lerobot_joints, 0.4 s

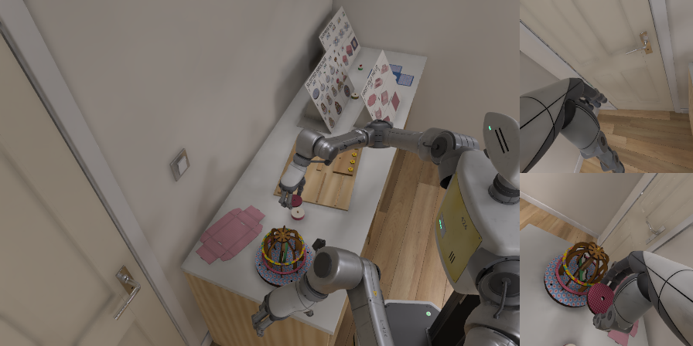R joints 23 55 -17 125 69 -77 -3, 558 -272 213, 0 -1 -100, 62 79 -1, 49, tips 13 17 134, 27 83 135, 7 82 135, -11 47 60. L joints 70 72 -50 137 65 -101 92, 569 249 414, 0 0 -100, -96 -29 0, 104, tips 9 10 133, 25 -112 135, 6 -113 135, -11 -113 131. Torso joints 803. Base. Camera 531 625 1310, 11 -68 -73, -99 -8 -7
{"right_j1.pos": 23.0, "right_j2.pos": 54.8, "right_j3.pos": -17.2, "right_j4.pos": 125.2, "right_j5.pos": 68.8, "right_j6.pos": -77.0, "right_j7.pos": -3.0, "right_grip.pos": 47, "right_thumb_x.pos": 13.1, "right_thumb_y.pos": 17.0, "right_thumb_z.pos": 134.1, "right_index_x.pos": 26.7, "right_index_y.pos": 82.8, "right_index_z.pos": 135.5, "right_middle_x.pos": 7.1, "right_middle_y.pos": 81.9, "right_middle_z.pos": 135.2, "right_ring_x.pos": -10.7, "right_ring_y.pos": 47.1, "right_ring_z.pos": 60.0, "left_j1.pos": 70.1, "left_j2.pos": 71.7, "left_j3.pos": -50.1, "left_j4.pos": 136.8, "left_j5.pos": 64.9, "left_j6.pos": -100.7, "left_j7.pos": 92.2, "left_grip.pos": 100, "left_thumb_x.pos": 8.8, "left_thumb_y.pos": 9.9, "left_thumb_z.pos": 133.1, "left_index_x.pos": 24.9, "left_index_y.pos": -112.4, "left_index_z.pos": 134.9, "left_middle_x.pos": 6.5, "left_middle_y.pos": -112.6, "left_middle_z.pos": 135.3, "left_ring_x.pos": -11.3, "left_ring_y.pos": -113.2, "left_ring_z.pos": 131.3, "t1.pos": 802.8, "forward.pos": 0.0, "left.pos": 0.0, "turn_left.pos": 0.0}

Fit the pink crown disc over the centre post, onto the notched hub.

{"right_j1.pos": 35.2, "right_j2.pos": 47.2, "right_j3.pos": -26.4, "right_j4.pos": 121.6, "right_j5.pos": 68.8, "right_j6.pos": -80.0, "right_j7.pos": -3.5, "right_grip.pos": 33, "right_thumb_x.pos": 13.1, "right_thumb_y.pos": 35.0, "right_thumb_z.pos": 131.1, "right_index_x.pos": 25.6, "right_index_y.pos": 74.0, "right_index_z.pos": 134.4, "right_middle_x.pos": 6.8, "right_middle_y.pos": 73.9, "right_middle_z.pos": 133.8, "right_ring_x.pos": -10.7, "right_ring_y.pos": 47.2, "right_ring_z.pos": 60.0, "left_j1.pos": 70.0, "left_j2.pos": 71.8, "left_j3.pos": -50.0, "left_j4.pos": 136.9, "left_j5.pos": 65.0, "left_j6.pos": -100.6, "left_j7.pos": 92.2, "left_grip.pos": 100, "left_thumb_x.pos": 8.8, "left_thumb_y.pos": 9.9, "left_thumb_z.pos": 133.1, "left_index_x.pos": 24.9, "left_index_y.pos": -112.4, "left_index_z.pos": 134.9, "left_middle_x.pos": 6.5, "left_middle_y.pos": -112.6, "left_middle_z.pos": 135.3, "left_ring_x.pos": -11.3, "left_ring_y.pos": -113.2, "left_ring_z.pos": 131.3, "t1.pos": 802.8, "forward.pos": -0.1, "left.pos": 0.1, "turn_left.pos": 0.0}
